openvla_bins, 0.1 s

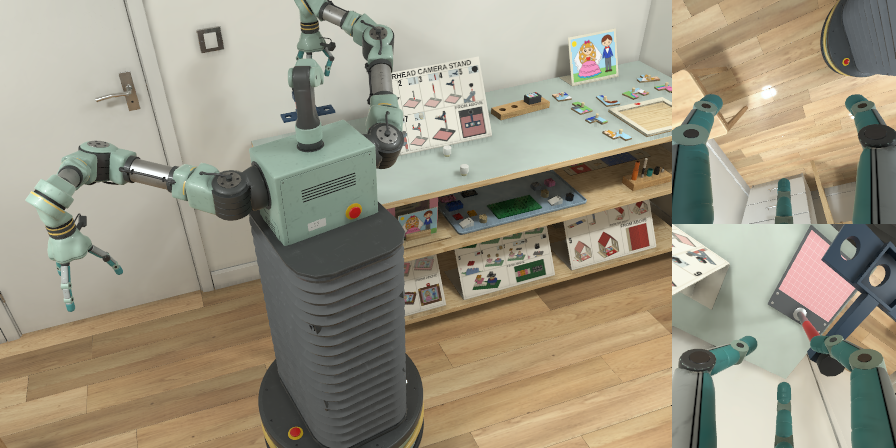R -73 -498 2125, 7 80 59, -94 24 -22, 69, tips 0 -43 147, 37 21 147, -37 22 147. L -600 138 1515, 7 80 59, 89 -32 33, 142, tips 0 82 147, 71 -41 147, -71 -41 147. Base. Camera 1216, -7 -80 -59

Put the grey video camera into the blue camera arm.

130 135 135 127 125 128 125 128 128 128 128 128 128 128 128 128 128 128 128 128 128 128 255 128 128 128 128 128 128 128 128 128 128 128 128
